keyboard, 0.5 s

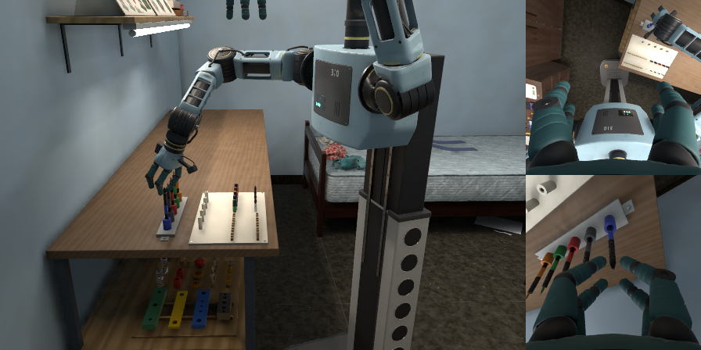R -302 472 1177, -38 91 14, -45 -6 -89, 17, tips 19 -17 131, 19 17 131, -19 16 131, -19 -16 131. L -39 -6 1007, 0 100 0, -32 0 95, 112, tips 19 66 131, 19 -66 131, -19 -66 131, -19 66 131. Base. Camera 614, 0 35 94, 100 0 0

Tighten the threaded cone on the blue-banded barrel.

R> x17 thumb 0 6 0 index 0 -8 0 middle 0 -7 0 ring 0 9 0
